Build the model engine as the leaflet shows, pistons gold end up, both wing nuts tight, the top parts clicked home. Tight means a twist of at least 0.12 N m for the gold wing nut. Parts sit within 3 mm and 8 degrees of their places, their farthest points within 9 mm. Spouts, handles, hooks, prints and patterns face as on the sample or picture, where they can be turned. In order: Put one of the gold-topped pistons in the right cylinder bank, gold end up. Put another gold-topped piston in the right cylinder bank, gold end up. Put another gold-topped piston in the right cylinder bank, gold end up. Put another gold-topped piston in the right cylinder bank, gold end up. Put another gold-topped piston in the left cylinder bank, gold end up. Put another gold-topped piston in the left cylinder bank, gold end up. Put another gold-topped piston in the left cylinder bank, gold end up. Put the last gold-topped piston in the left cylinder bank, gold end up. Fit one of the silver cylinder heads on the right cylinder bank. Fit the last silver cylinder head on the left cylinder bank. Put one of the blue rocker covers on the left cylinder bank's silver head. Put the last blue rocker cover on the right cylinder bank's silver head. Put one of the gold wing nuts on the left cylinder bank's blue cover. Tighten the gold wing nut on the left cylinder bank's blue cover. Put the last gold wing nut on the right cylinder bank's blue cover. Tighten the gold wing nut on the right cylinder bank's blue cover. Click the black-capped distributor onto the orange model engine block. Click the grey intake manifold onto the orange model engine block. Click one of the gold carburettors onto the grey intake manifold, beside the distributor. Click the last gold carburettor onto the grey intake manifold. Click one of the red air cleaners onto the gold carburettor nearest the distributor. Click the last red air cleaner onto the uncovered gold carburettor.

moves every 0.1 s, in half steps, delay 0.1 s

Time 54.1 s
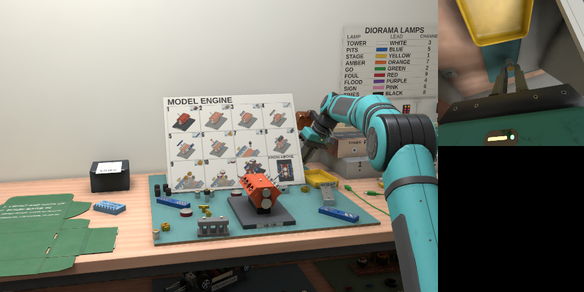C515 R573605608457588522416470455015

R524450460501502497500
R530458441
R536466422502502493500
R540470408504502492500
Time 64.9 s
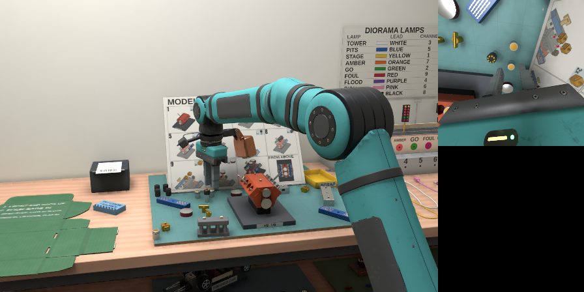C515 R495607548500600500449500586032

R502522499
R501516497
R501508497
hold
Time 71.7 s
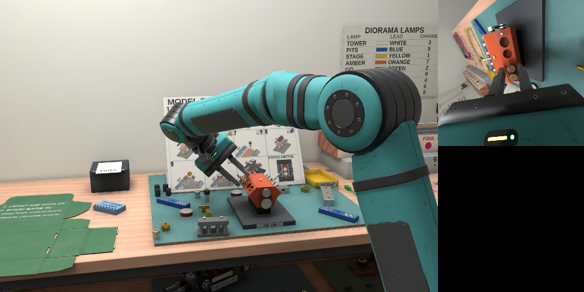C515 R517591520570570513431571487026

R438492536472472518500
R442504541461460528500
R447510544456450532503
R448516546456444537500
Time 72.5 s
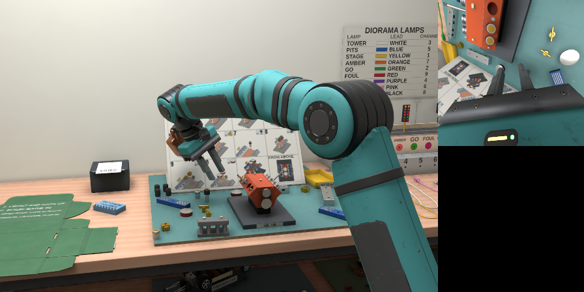C515 R498592532542590508434537434029

R451524547473430543503
R456524543478434541500
R458526538484440539500
R465532533490450533500
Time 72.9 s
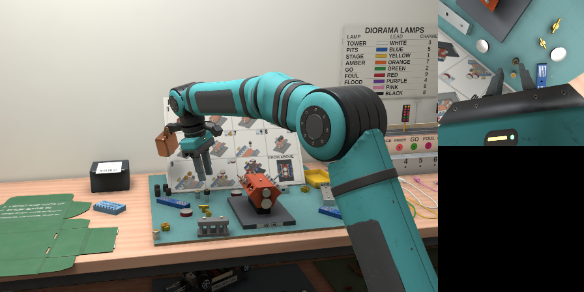C515 R490597540518598503460510409032

R470538529494462525500
R481540519497476516500
R489532510
R498518501
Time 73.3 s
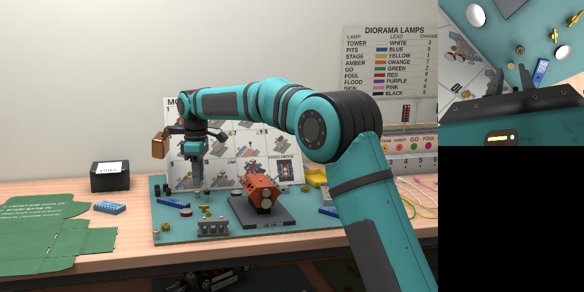C515 R485603545502600501482501402032

hold
hold
hold
hold
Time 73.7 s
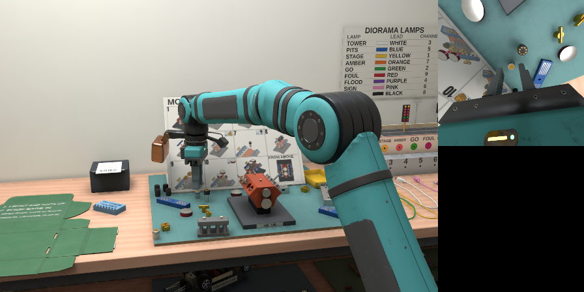C515 R484606546500600501484501401032

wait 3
R501502497
R499508498498500501500
R499518498
R499524498
R501524497
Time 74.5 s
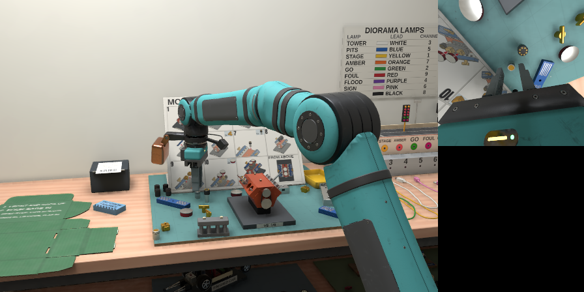C515 R484608546500600500484500401032

R501518497
hold
hold
hold
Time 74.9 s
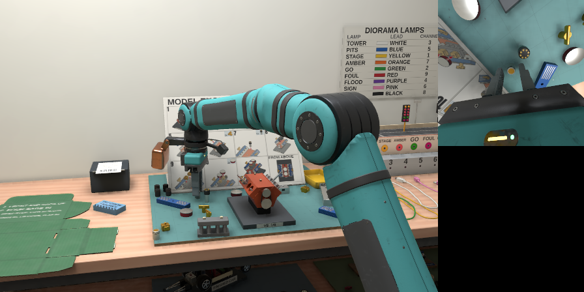C515 R484611546500600500484500401032

R501496497500500500476
hold
hold
hold
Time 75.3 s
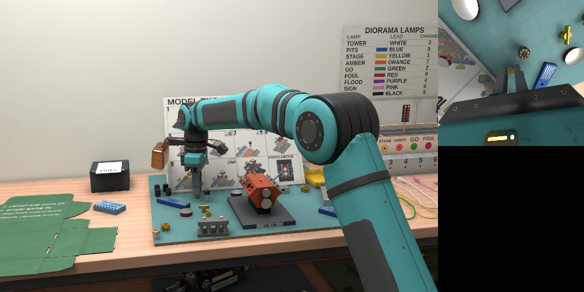C515 R484611545500600499484500401015

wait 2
R502488499
R501474497
R504452488501504497500
R507430477502510493500
R512414462507528483500
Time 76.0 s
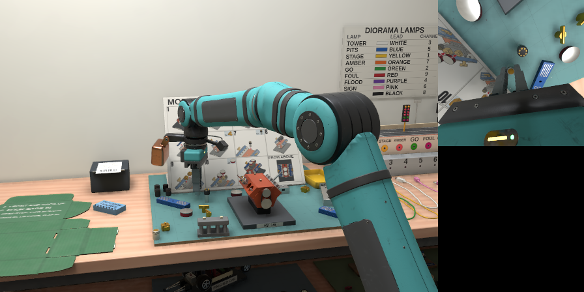C515 R484607545501600500483500401015

R517406452509544471500
R521404444515560463500
R521406440520568459500
R524410436527572457500
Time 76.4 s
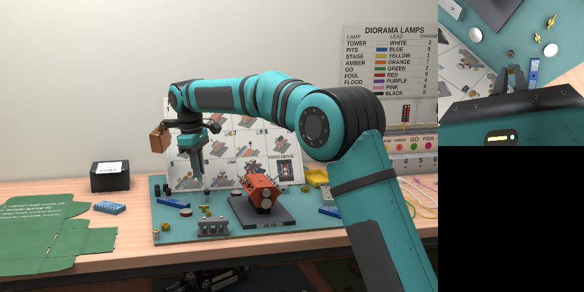C515 R487593538516599503460509409015

R525412432531572455500
R527418425535572456500
R526424421540568456500
R525434419541562460500
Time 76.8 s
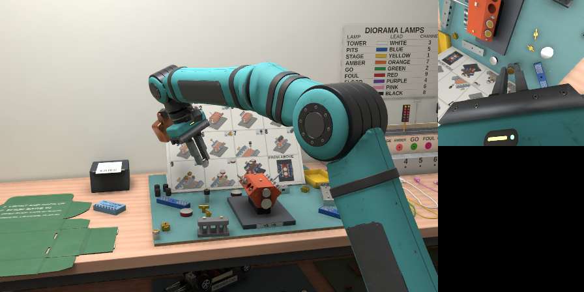C515 R491580527541591508433535434015

R526448421541556465500
R531468430538546470500
R536486439535540473500
R555512451530532477500
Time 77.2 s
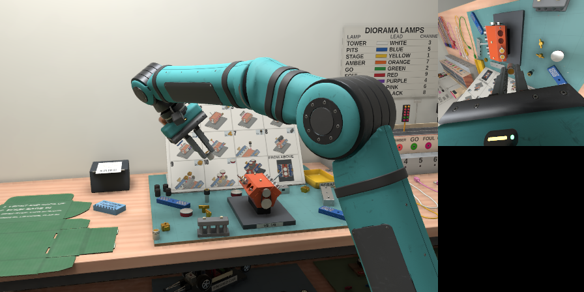C515 R495572516560579512427560467015

R570536463526526483500
R584558479517516488500
R587570493
R578570500
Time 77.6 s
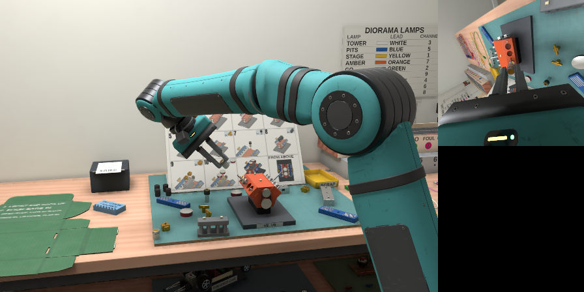C515 R506578510569571513430570485015

R565560505
R548544504
R533528503
hold
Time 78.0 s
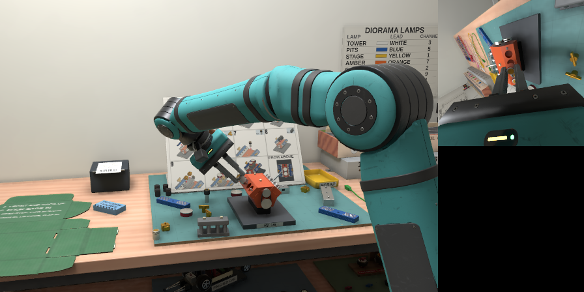C515 R515588511569571513431571486015

hold
R504500499
hold
hold
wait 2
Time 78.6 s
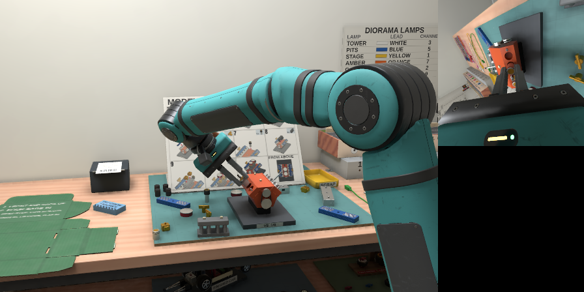C515 R517590512569571513430570486015

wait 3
R504500499
R506502498
R508504499
R510506499
R510506499
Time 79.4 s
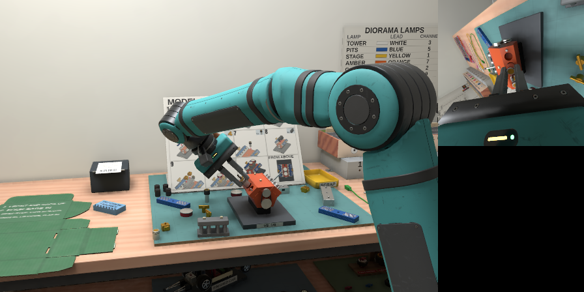C515 R518590512569571513430570486015

R510506499
R510506499
R510506499
R511506500
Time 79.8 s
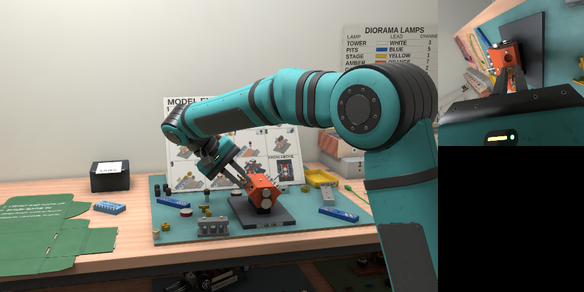C515 R519592512569571513430571486015

hold
hold
hold
hold
R501498497501500502511
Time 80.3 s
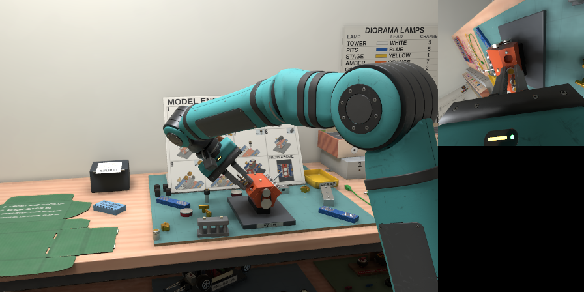C515 R520593512569571513430570486015

hold
hold
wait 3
R495490498
R485480495
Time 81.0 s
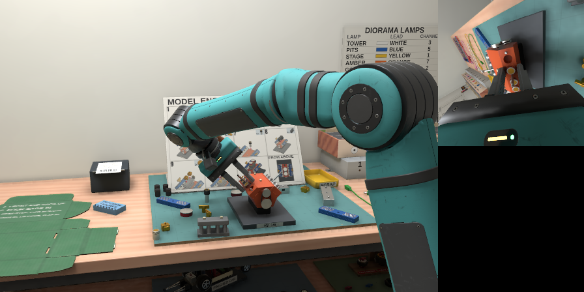C515 R520593512569571513430570486026

R467462490
R445446483501500502500
R418436471498500513500
R396434458496502525500
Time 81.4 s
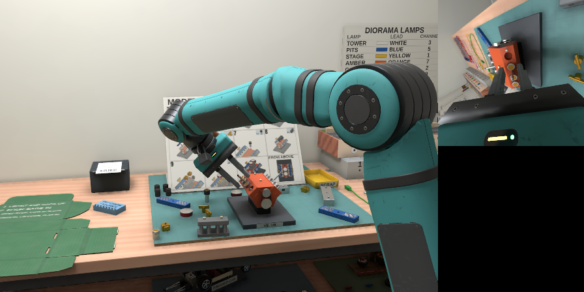C515 R516589511569572513430570486026

R382446440492502539500
R373466428492500549503
R371496416490500556500
R369522410489500561500
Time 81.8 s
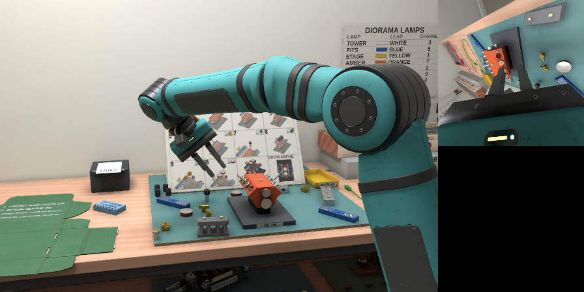C515 R498580503556582510419557485029

R370550407488500563500
R375568410488500563503
R388582421489500561500
R402586430491502554500
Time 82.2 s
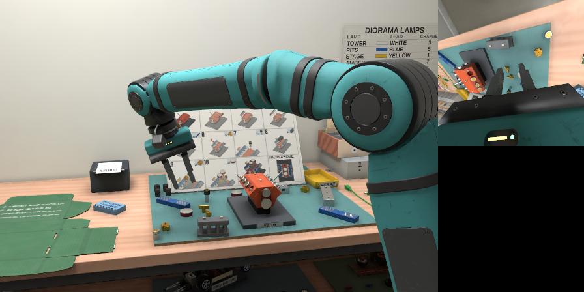C515 R478586490526596505406527481032

R427584447493502541500
R451576462495502527500
R472560476
R487544488
